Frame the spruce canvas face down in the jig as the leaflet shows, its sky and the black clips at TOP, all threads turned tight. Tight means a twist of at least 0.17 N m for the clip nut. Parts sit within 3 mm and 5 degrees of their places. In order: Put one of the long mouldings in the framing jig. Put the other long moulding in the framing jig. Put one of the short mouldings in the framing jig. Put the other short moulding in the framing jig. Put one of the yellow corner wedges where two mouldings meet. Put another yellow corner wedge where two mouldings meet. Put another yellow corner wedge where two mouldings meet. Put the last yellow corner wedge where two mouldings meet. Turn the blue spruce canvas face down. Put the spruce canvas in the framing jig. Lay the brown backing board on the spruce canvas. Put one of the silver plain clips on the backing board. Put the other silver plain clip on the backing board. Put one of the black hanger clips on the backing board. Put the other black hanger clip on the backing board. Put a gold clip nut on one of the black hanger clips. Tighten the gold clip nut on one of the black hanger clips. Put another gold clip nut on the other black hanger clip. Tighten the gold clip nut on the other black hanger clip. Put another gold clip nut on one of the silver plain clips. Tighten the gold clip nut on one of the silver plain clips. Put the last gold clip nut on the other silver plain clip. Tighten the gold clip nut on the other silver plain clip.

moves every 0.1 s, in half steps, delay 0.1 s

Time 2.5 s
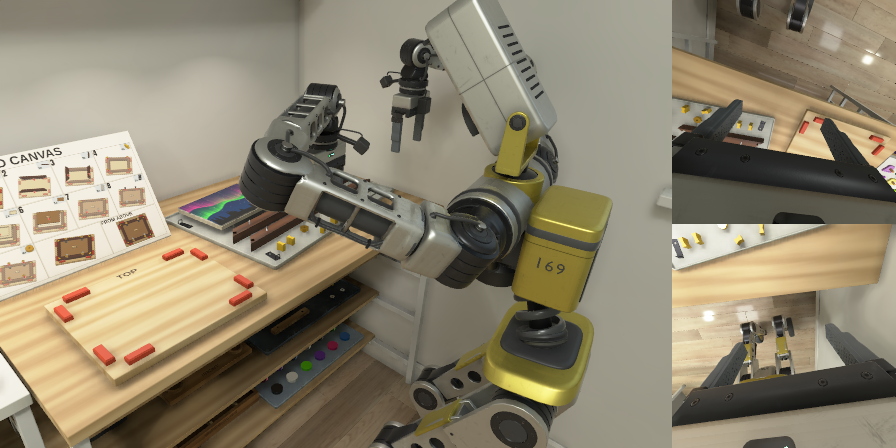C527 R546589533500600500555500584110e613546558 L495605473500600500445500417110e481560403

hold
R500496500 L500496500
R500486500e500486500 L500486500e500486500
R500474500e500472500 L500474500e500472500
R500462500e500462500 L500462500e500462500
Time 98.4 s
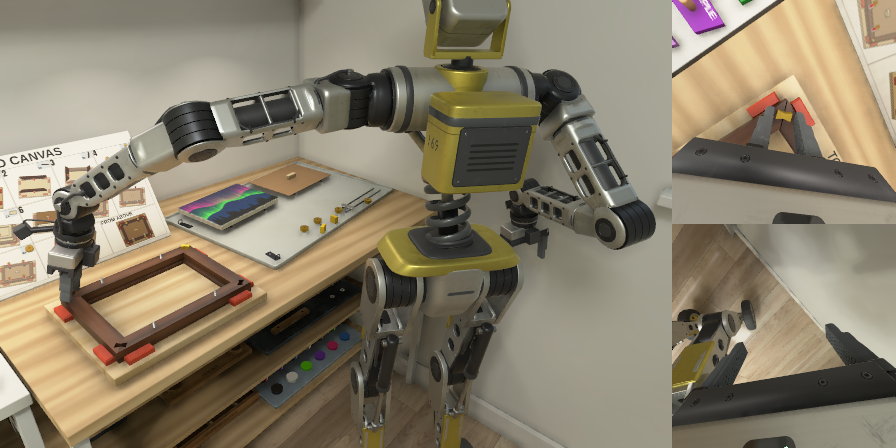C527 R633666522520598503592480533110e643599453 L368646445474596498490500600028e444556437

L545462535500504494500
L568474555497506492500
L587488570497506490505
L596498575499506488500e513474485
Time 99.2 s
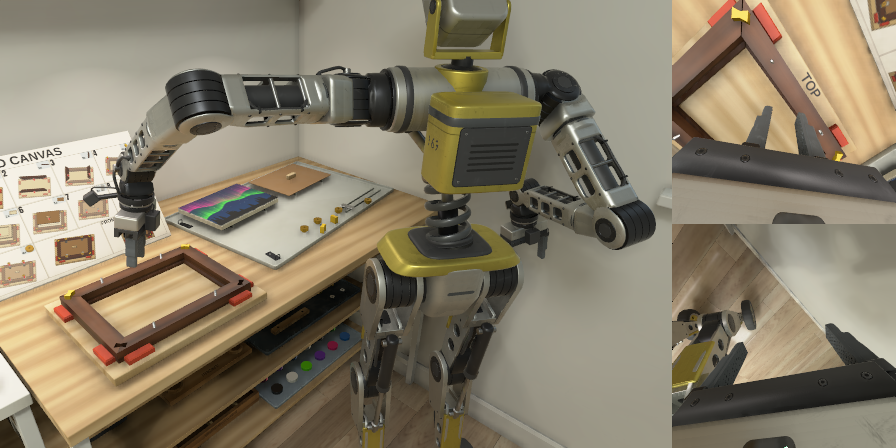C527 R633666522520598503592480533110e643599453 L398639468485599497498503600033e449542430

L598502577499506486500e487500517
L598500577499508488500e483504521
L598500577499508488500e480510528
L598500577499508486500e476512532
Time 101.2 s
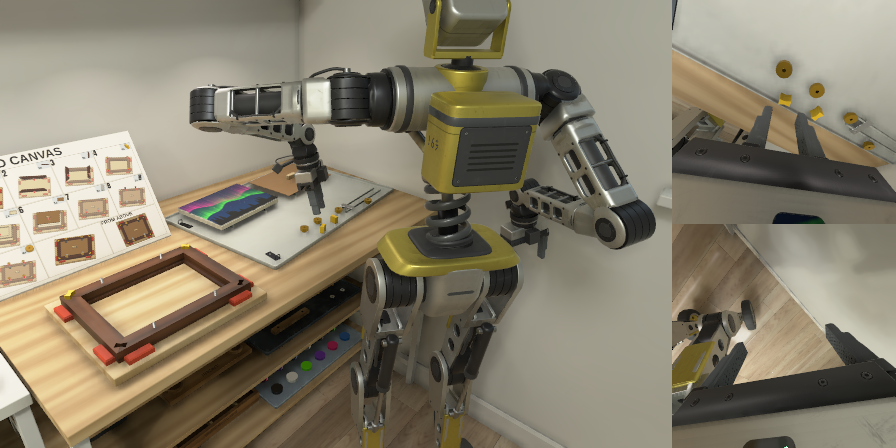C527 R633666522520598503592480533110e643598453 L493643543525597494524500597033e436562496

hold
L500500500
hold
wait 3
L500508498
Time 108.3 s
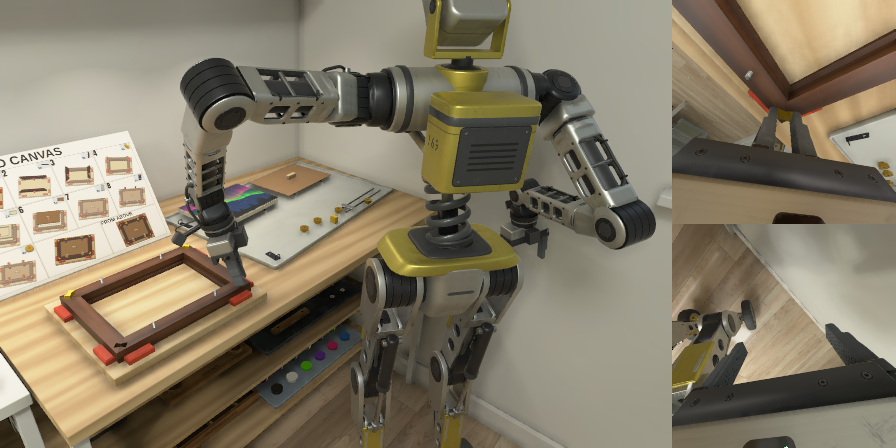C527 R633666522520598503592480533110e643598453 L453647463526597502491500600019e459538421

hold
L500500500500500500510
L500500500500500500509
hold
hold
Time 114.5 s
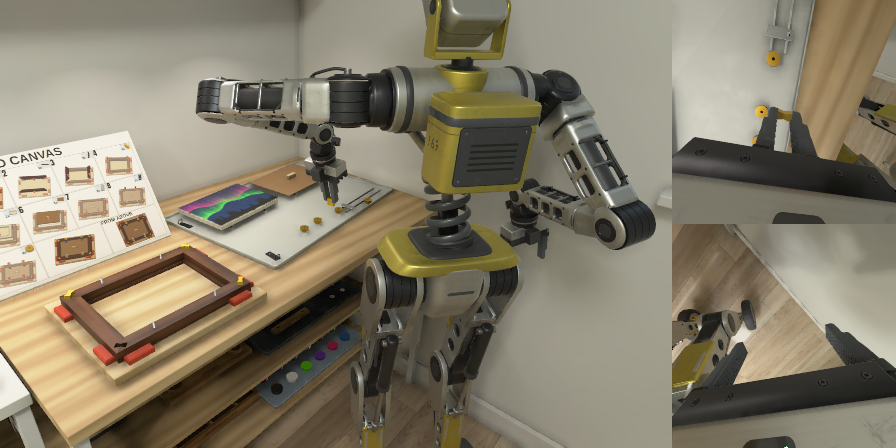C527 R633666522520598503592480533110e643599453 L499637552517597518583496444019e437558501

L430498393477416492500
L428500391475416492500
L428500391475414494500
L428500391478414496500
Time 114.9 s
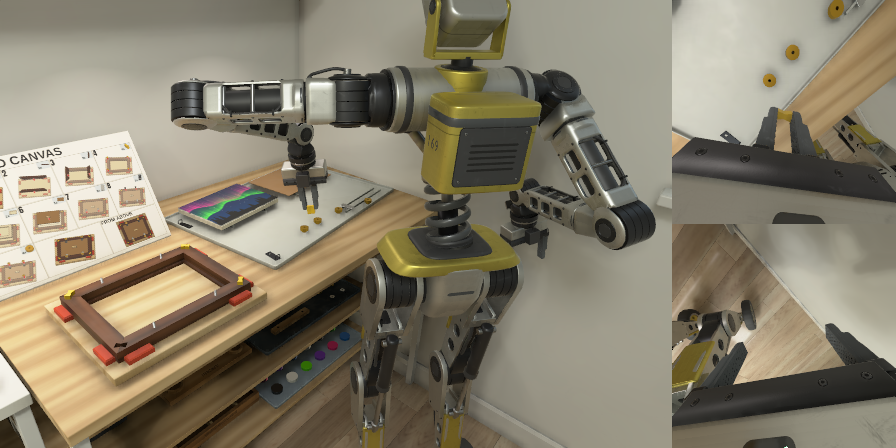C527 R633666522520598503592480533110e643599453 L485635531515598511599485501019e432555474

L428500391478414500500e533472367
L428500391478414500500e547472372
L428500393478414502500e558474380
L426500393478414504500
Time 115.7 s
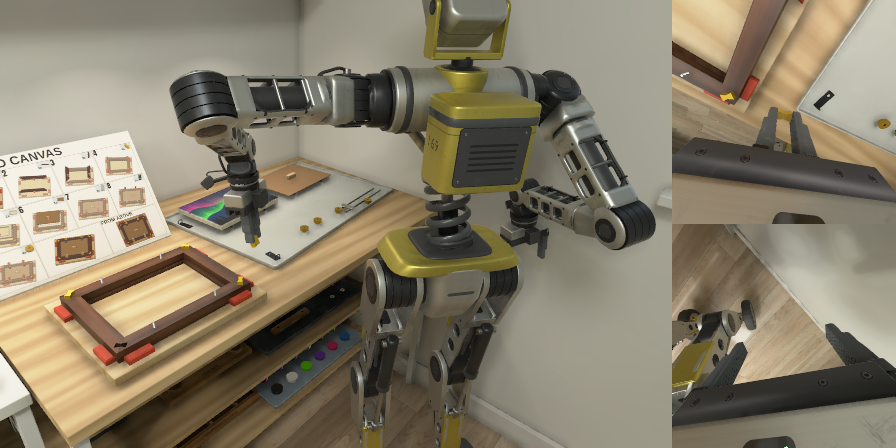C527 R633666522520598503592480533110e643599453 L454634484510599496525502597019e454542425

L426500393481414511500e549484460
L428500393483414511500e540492473
L428498391483414513500e527484484
L428498391483416515500e512476497
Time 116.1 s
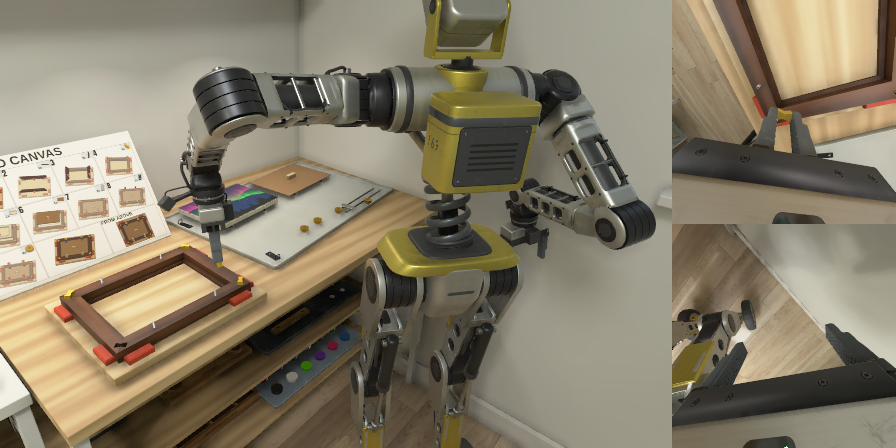C527 R633666522520598503592480533110e643599453 L439634461507599489461513591019e465539416

L428498393483416517500
L428498393485416519500
L428498393485418521500
L433498399487422521500
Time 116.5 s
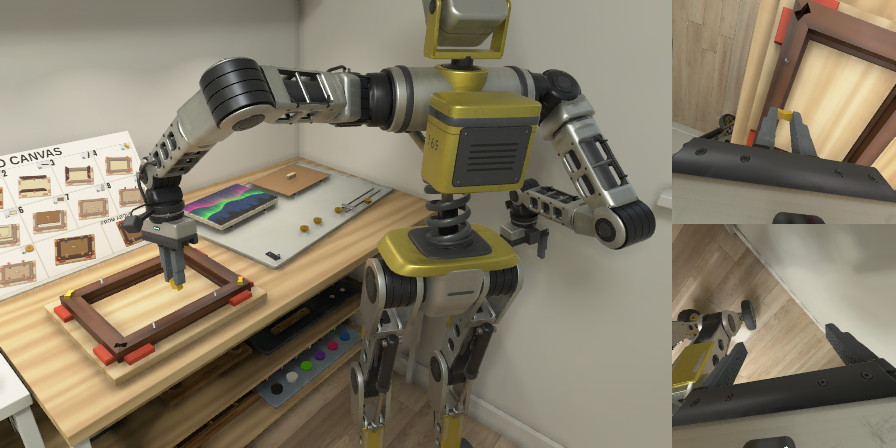C527 R633666522520598503592480533110e643599453 L423634438505598481413514548019e467536415

L442502414489432521500
L453506431491446517500e490522503
L469512456493466511500e490524503
L484516479496484506500e492516503
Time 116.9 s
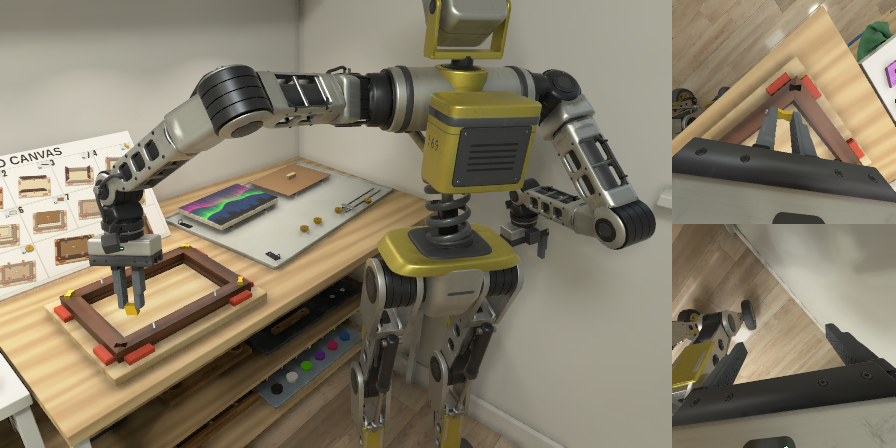C527 R633666522520598503592480533110e643599453 L411634419503597476400503499019e466539415

L494510494498494502500
hold
hold
hold
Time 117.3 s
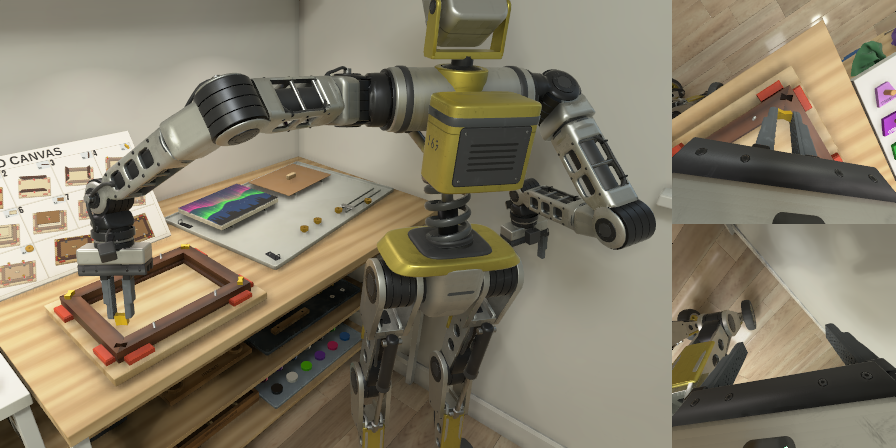C527 R633666522520598503592480533110e643599453 L409636416503597474400500490019e464541416

hold
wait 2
L501506488
L500512476500502500500
L498522472
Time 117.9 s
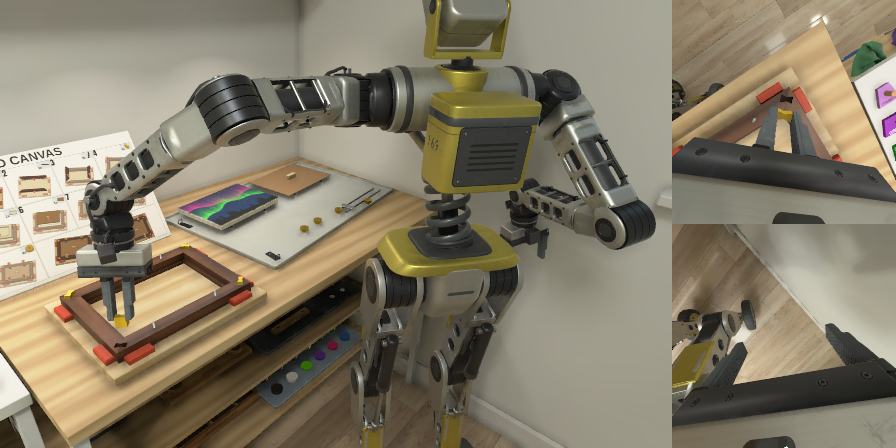C527 R633666522520598503592480533110e643599453 L409637413503597474400500491019e465542415

L498528476
L499528488
L500524496
L500518500
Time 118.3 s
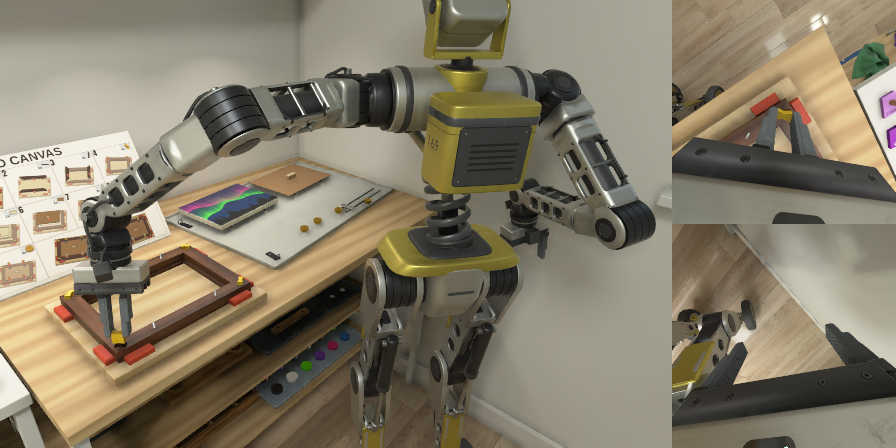C527 R633666522520598503592480533110e643599453 L409643410503597474400500491019e464546416

L500512500
L500506500
hold
L500500500
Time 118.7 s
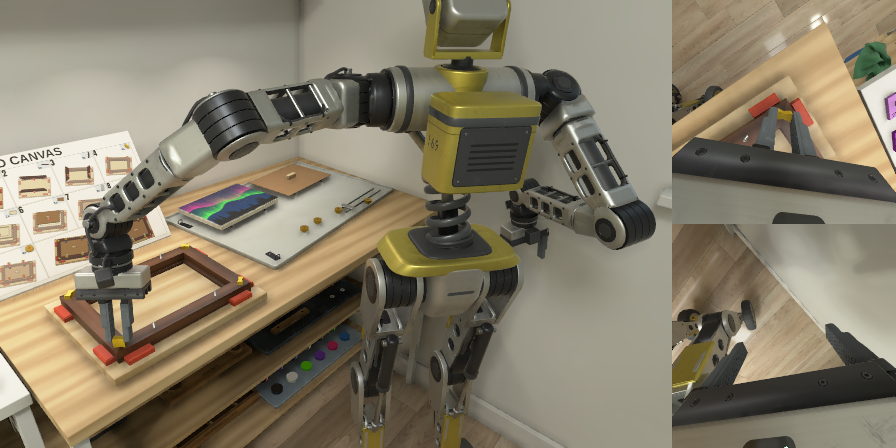C527 R633666522520598503592480533110e643599453 L409645410502597474400500491019e463547416

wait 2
L500506500
L500512500
L500514500
L500512500
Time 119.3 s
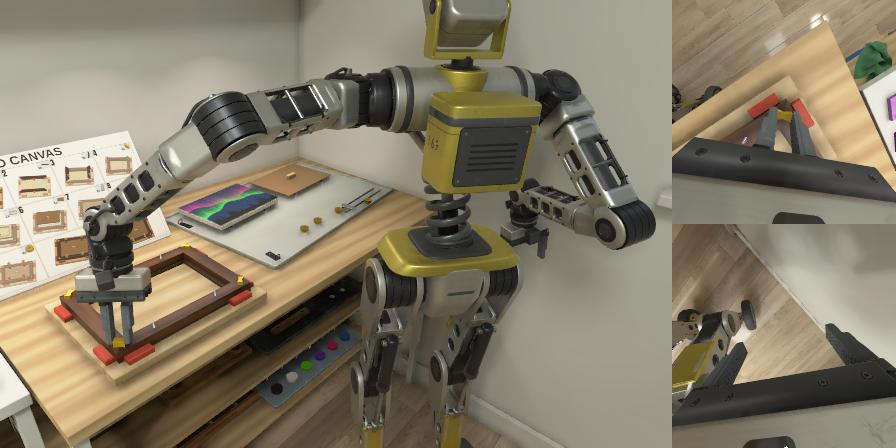C527 R633666522520598503592480533110e643599453 L409646410503597474400500491019e463548416

hold
hold
hold
L500502500500500500510
L500500500500500502509
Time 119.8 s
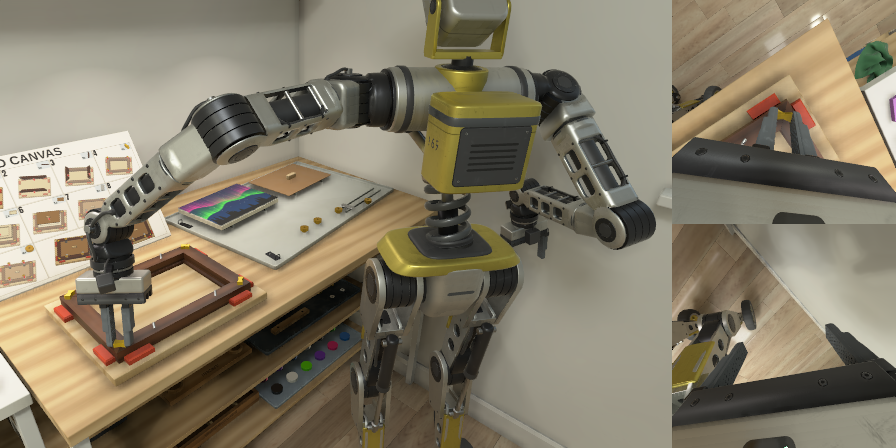C527 R633666522520598503592480533110e643599453 L409647410502597474400500491019e463549416

hold
L500500498500500500500
hold
hold
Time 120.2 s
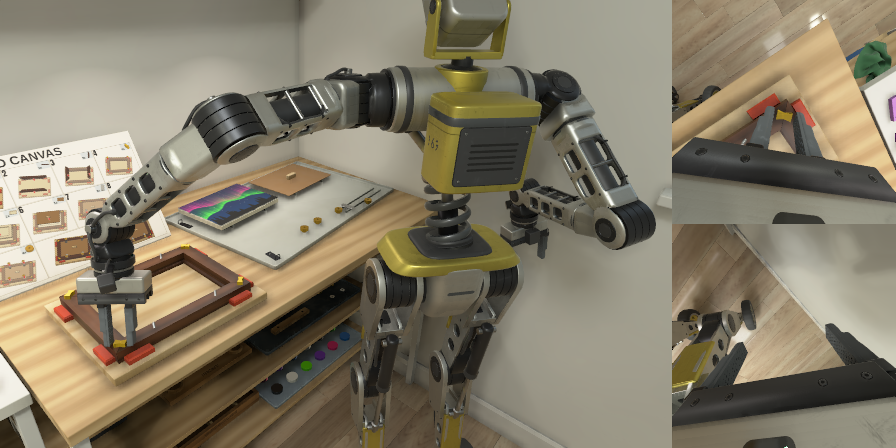C527 R633666522520598503592480533110e643599453 L409647410502597474400499491028e463548416

hold
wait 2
L500488502
L500472506500504500500
L506458522498518504500
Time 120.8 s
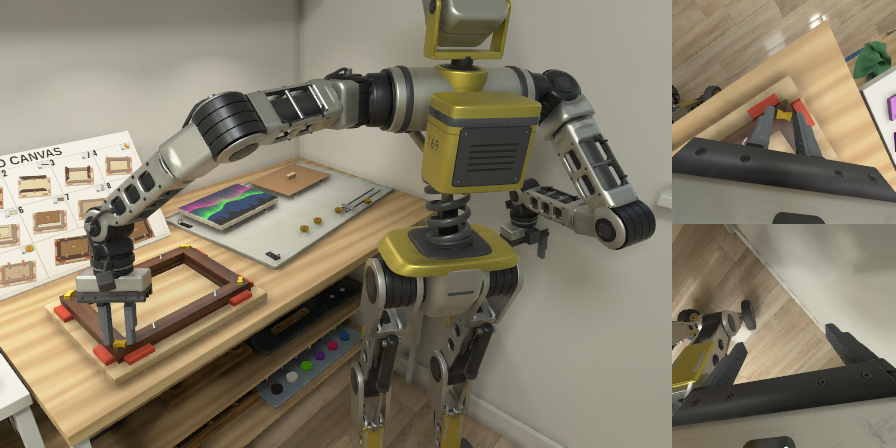C527 R633666522520598503592480533110e643599453 L409645410502597474400500492028e463548416

L509452541498534506500
L513462565495554510500e505426510
L520478583491568513540e488418527
L525488594487574513540e488442525
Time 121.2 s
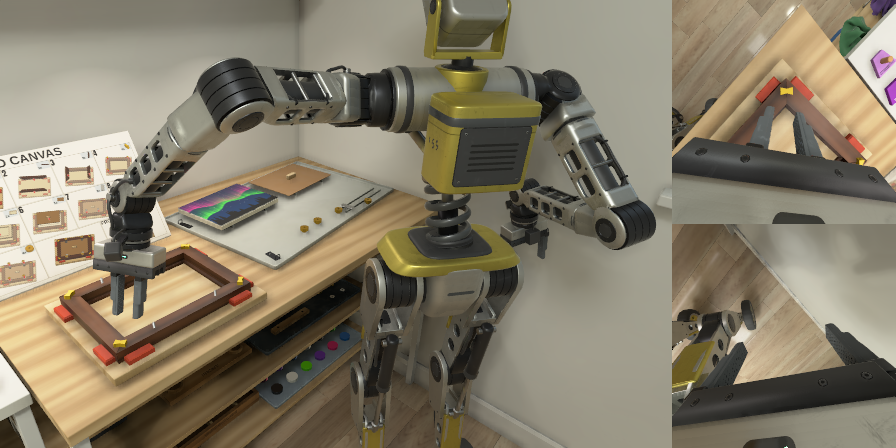C527 R633666522520598503592480533110e643599453 L411637421488595472403494522028e466537416

L525488596485574513540e493474515
L523486597481572513540e491492511
L523486597475572514540e481504513
L521488599473572514500e469512520
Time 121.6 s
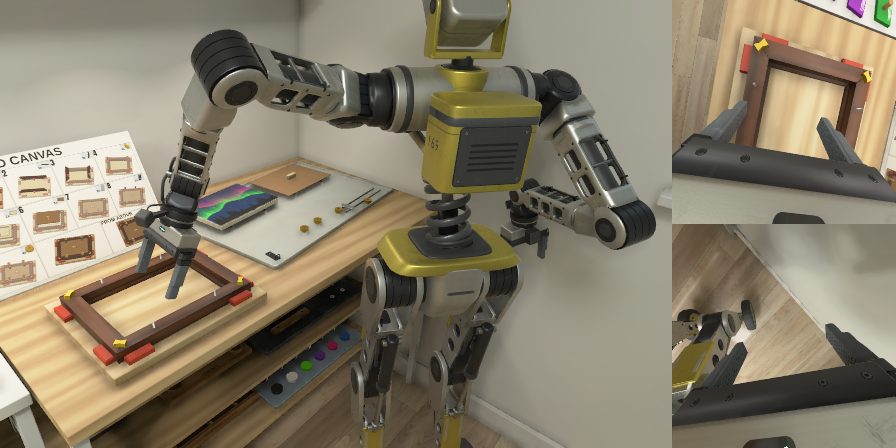C527 R633666522520598503592480533110e643598453 L416634441464589473429492570109e464528420

L521488599471572512500e456516533
L523490599471570510500e447518544
L525490602471568510500e442524552
L527492602471568512500e438530565
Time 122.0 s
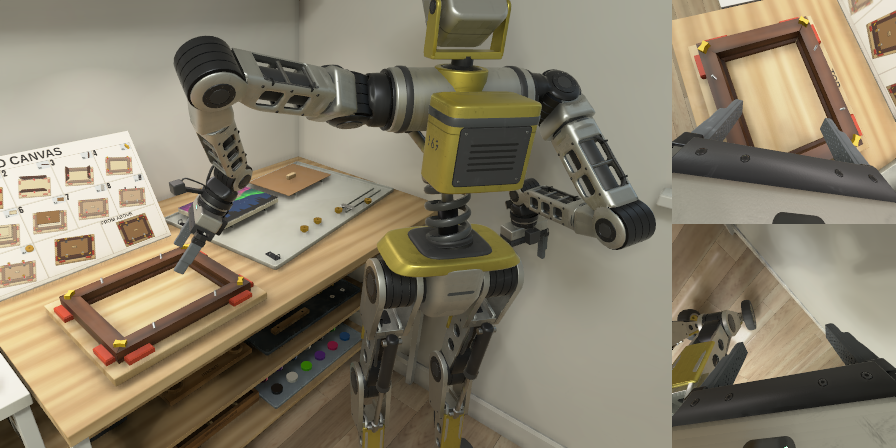C527 R633666522520598503592480533110e643599453 L421632463444580480475506596110e455531426

L527494602471568512500e441536570
L527496602471566512500e445542574
L527496602471564514500e451550576
L527498602471562516500e457554577
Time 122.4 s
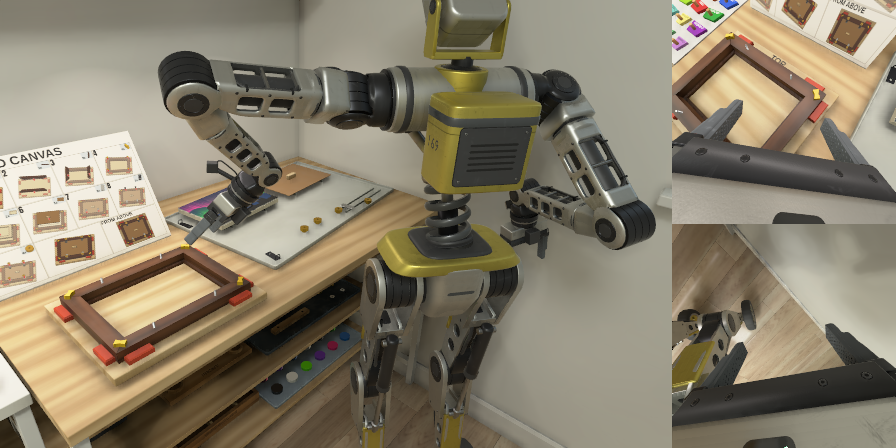C527 R633666522520598503592480533110e643599453 L428630487429570497527531591110e440541445

L528498604471562518500e466556579
L529498602471560520500
L529498600472558524500
L529498600472556528500
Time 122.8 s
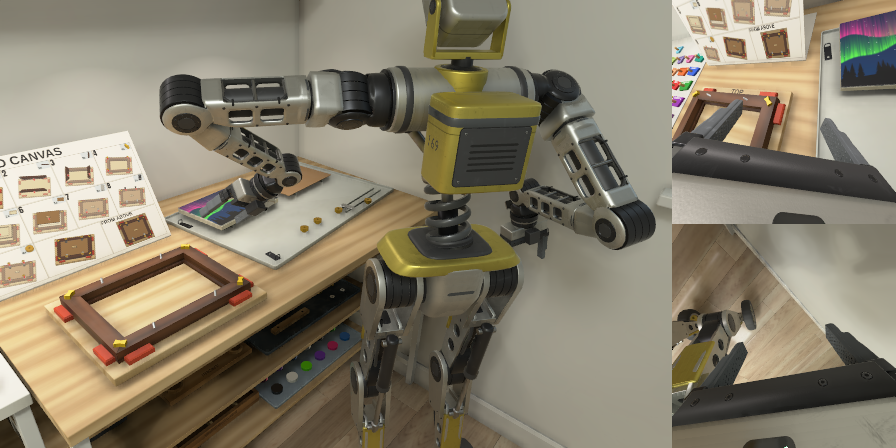C527 R633666522520598503592480533110e643599453 L434630509422560516555554563110e434554462

L527498602470554530500
L529498600468552534500
L529496600469550538500e506544586
L531496600469546542500
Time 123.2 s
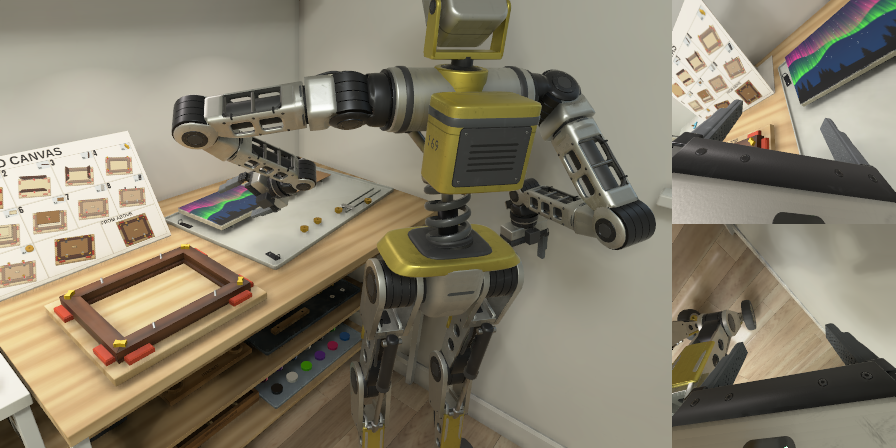C527 R633666522520598503592480533110e643599453 L440629528419548533557576530110e433563474

L531496600469542544500
L529502592469536544500
L526510582473530542500
L520530557480522531500
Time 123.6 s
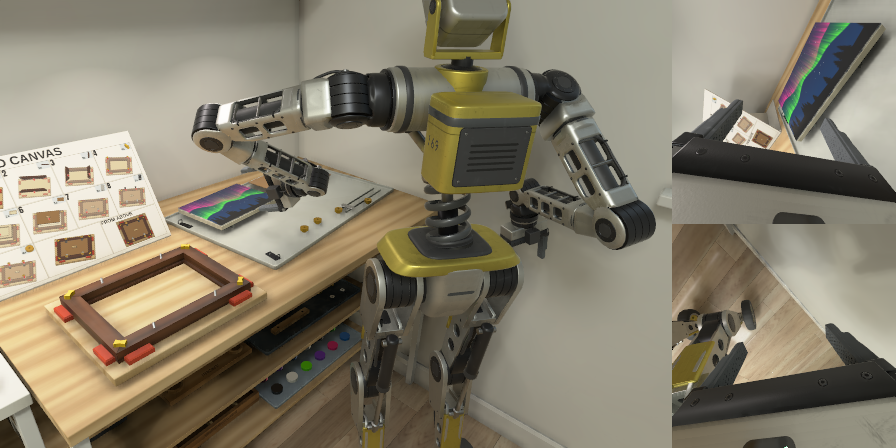C527 R633666522520598503592480533110e643599453 L446629549418531548533594496110e437571493

L510546533489512519500
L505546514494506506500
L502532504
hold
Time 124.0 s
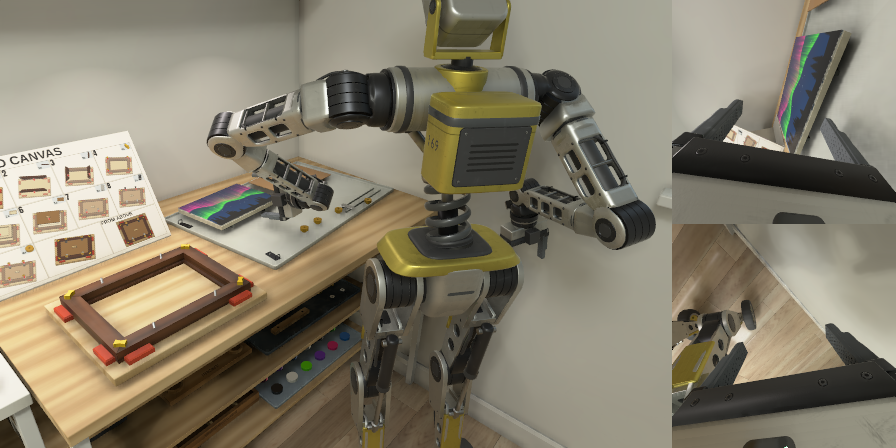C527 R633666522520598503592480533110e643599453 L448637555418524552520597487110e443578503

L500504498500500500500
L500500500
hold
hold
hold
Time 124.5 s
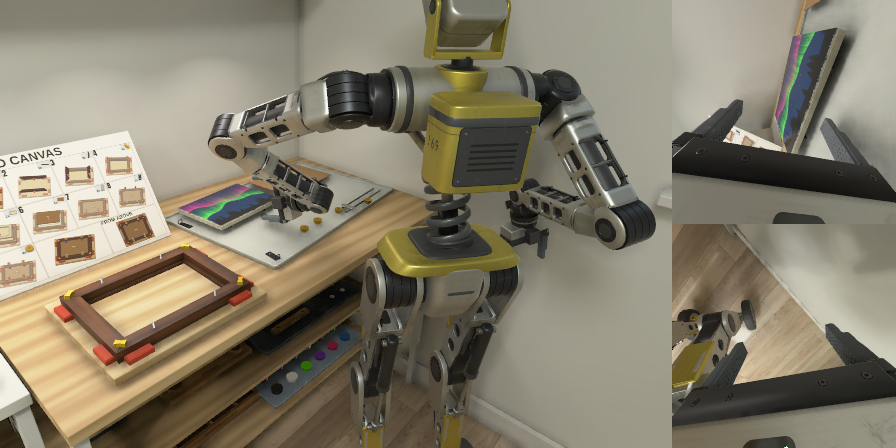C527 R633666522520598503592480533110e643599453 L448638555418524553520597487110e443579503

hold
L488506505
L477512512
L467516516
L463514519
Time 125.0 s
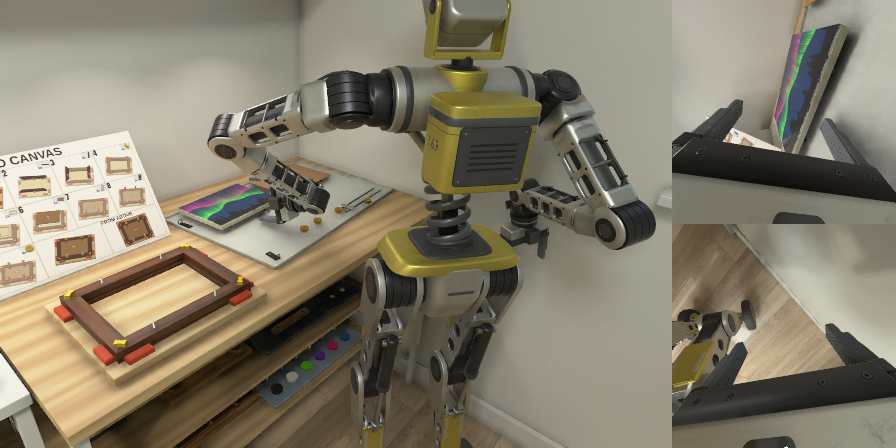C527 R633666522520598503592480533110e643599453 L444641557418524552520597487110e443578502

L467508518
L473504516
L479502514
L483500509
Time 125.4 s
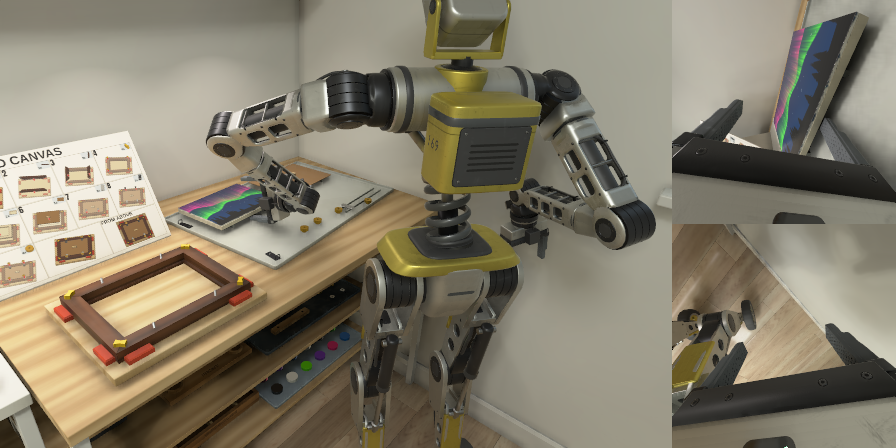C527 R633666522520598503592480533110e643599453 L438642561418524552520597487110e442577502

L490498505
L496500502
hold
hold
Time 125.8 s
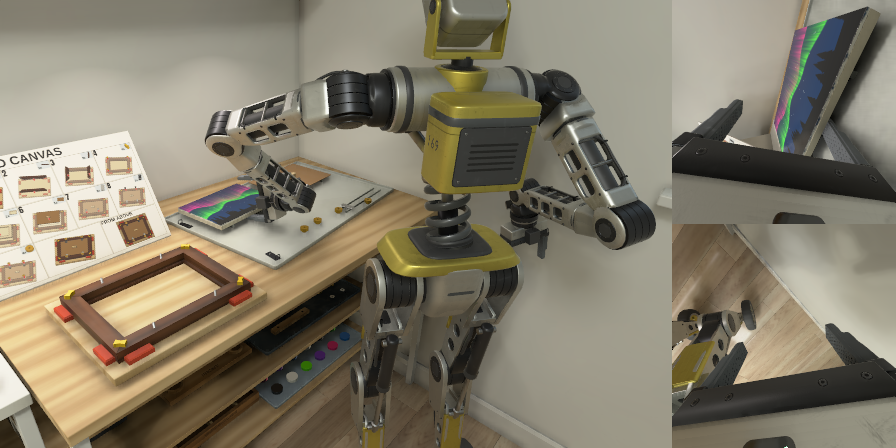C527 R633666522520598503592480533110e643599453 L436642562418524552520597487110e442577502

L500500500500502500460
L500500500500502500460
L500498500500500500460
L502498500500500500460
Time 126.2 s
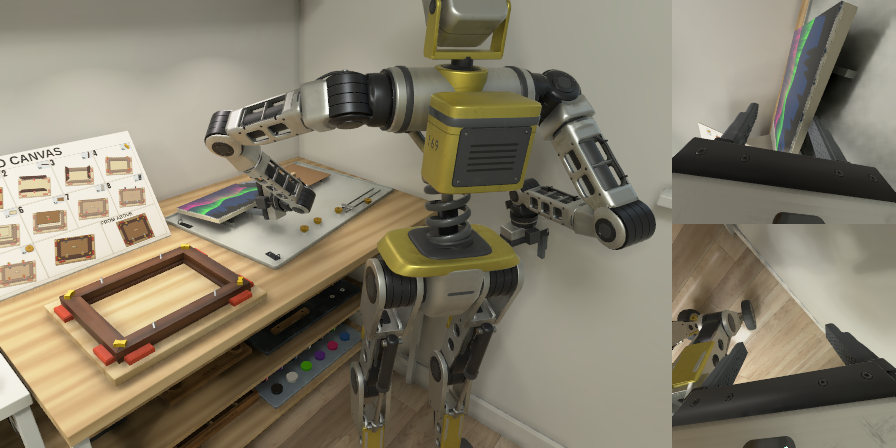C527 R633666522520598503592480533110e643599453 L436642562419524553520597486057e442576502

L500500500500500500460
L500500500500500500470
hold
hold
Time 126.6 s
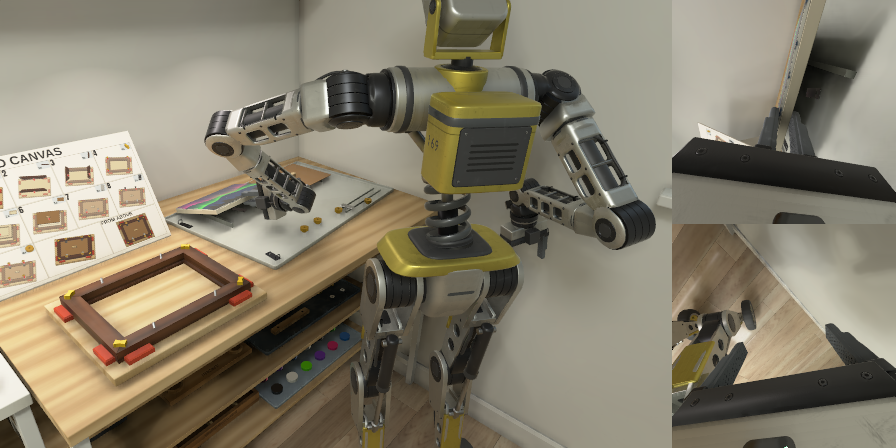C527 R633666522520598503592480533110e643599453 L436642562419525553521597486016e442576502

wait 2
L500486500502500500500
L500470500504498500500
L500448500514496493500
L502432498527492484500
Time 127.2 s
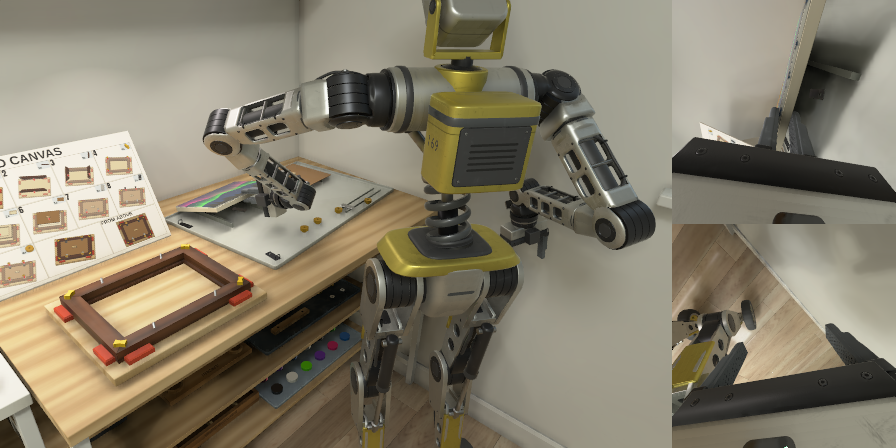C527 R633666522520598503592480533110e643599453 L437638562419525553522597488016e440573499

L504424498546486471500
L504424498559482462500
L504428498565480459500
L504434496567480459500
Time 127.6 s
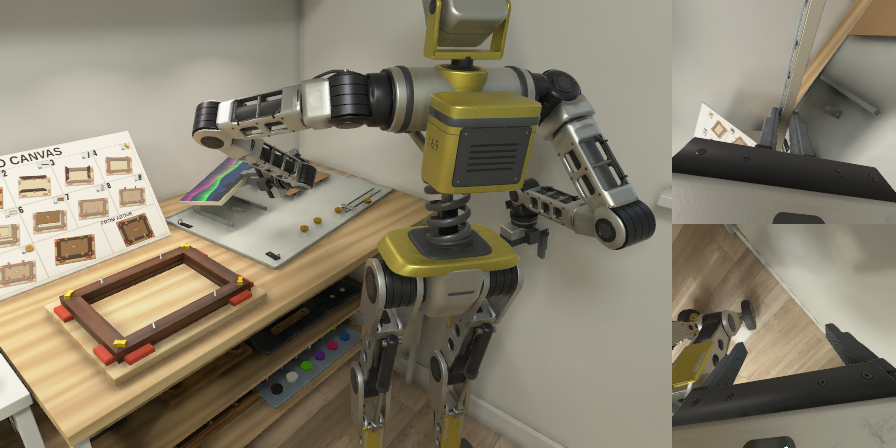C527 R633666522520598503592480533110e643599453 L437624561419526553541589519016e437569493

L504444496567478457500e493484480
L504454498565478457500
L506462498565480457500
L506470496567480457500
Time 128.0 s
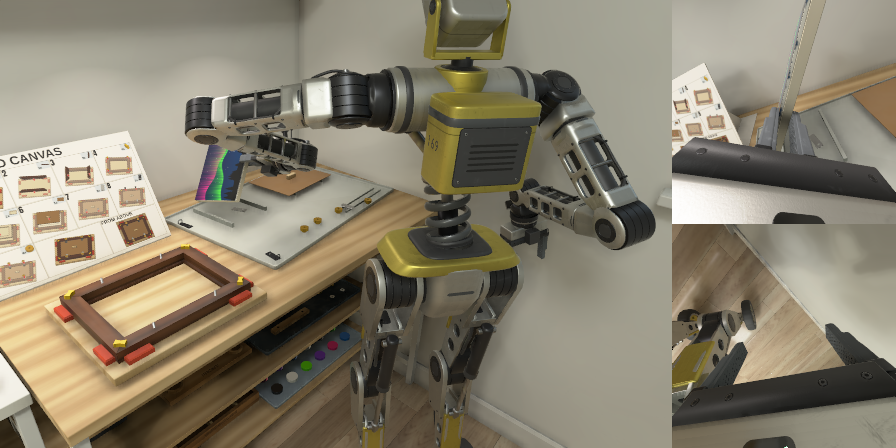C527 R633666522520598503592480533110e643599453 L438612561419526552557552563016e435566488

L504480496567478457500
L504492498567478457500
L506504498567478457500
L506512498567478457500
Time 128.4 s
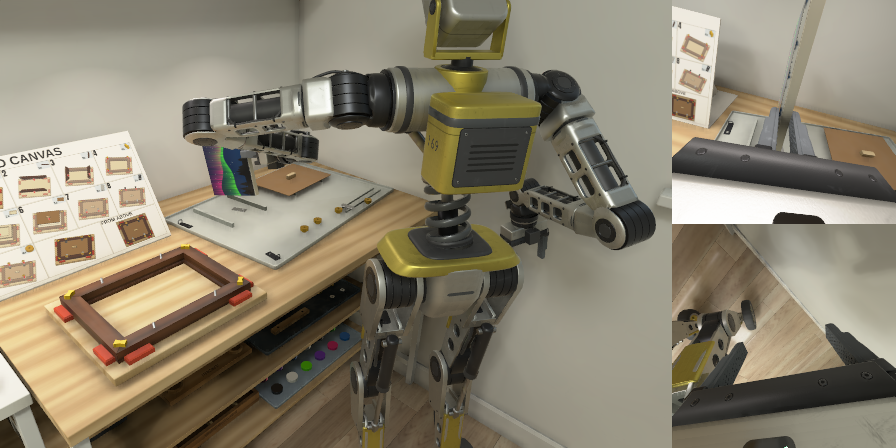C527 R633666522520598503592480533110e643599453 L439607560419526553554496584016e434566485

L506522498567480459500
L506532498565480457500
L506544496565478457500e508526505
L506552496567478457500e511530507
